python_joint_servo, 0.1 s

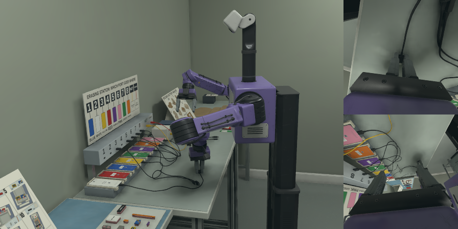R joints 150 114 49 127 -30 -116 -12, 361 -330 241, 12 56 -82, -98 21 0, 84. L joints 84 30 66 130 -97 -74 49, 288 10 16, 4 -20 -98, 98 20 0, 15. Torso joints 831. Base. Camera 261 1574 691, 9 -97 -24, -100 -8 -5
right.servo_j([2.615, 1.982, 0.857, 2.208, -0.518, -2.018, -0.217])
right.gripper.move(0.084)
left.servo_j([1.461, 0.521, 1.158, 2.266, -1.696, -1.289, 0.851])
left.gripper.move(0.015)
torso.move(0.831)
base.move(0.000, 0.000, 0.000)

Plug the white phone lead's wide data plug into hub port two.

left.servo_j([1.496, 0.526, 1.176, 2.284, -1.647, -1.302, 0.853])
left.gripper.move(0.000)
base.move(0.000, 0.000, -0.001)
